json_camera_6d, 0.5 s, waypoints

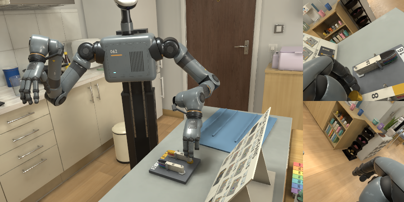R -448 -23 950, 8 94 35, -9 35 -93, 96, tips 17 -13 122, 29 106 123, 6 107 125, -18 107 121. L 153 207 949, 7 94 34, 24 -35 91, 14, tips 17 -31 123, 25 -62 124, 6 -62 124, -14 -43 56. Base. Camera 596, -7 -94 -34
{"right": {"position": [-0.448, -0.023, 0.950], "rotation": [0.993, -0.045, -0.108, -0.086, 0.352, -0.932], "gripper": 0.096, "thumb": [0.017, -0.013, 0.122], "index": [0.029, 0.106, 0.123], "middle": [0.006, 0.107, 0.125], "ring": [-0.018, 0.107, 0.121]}, "left": {"position": [0.153, 0.207, 0.949], "rotation": [-0.969, -0.014, 0.247, 0.236, -0.347, 0.907], "gripper": 0.014, "thumb": [0.017, -0.031, 0.123], "index": [0.025, -0.062, 0.124], "middle": [0.006, -0.062, 0.124], "ring": [-0.014, -0.043, 0.056]}, "base": [0.000, 0.000, 0.000]}

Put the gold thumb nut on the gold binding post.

{"right": {"position": [-0.448, -0.023, 0.950], "rotation": [0.993, -0.045, -0.108, -0.086, 0.352, -0.932], "gripper": 0.096, "thumb": [0.017, -0.013, 0.122], "index": [0.029, 0.106, 0.124], "middle": [0.006, 0.107, 0.125], "ring": [-0.018, 0.107, 0.121]}, "left": {"position": [0.155, 0.208, 0.953], "rotation": [-0.969, -0.014, 0.247, 0.237, -0.346, 0.908], "gripper": 0.000, "thumb": [0.018, -0.044, 0.119], "index": [0.025, -0.055, 0.122], "middle": [0.006, -0.057, 0.122], "ring": [-0.013, -0.043, 0.056]}, "base": [0.000, 0.000, 0.000]}
